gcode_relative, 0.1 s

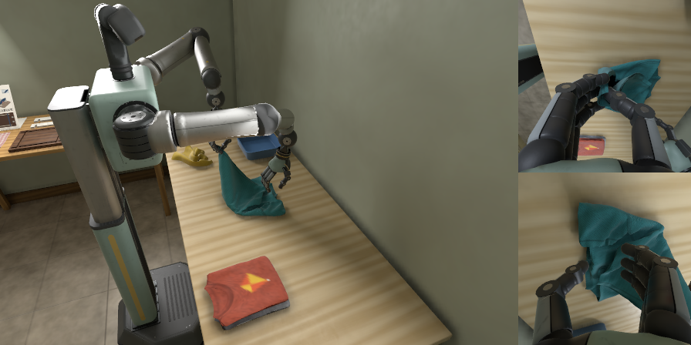R 552 -72 108, -21 0 -98, -98 0 21, 48, tips 0 -34 145, 23 32 147, 0 32 147, -23 32 147. L 369 124 224, 1 -1 -100, 100 0 1, 0, tips 0 6 143, 23 -3 144, 0 -12 147, -23 -3 144. Base. Camera 131 -1022 897, 28 77 -57, 94 -34 0

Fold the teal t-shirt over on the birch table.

T1 G91 G1 X0.0 Y0.0 Z0.0 A0.0 B0.0 C0.0 S47.8
T2 G91 G1 X-4.4 Y0.9 Z0.1 A0.0 B0.0 C0.0 S0.4
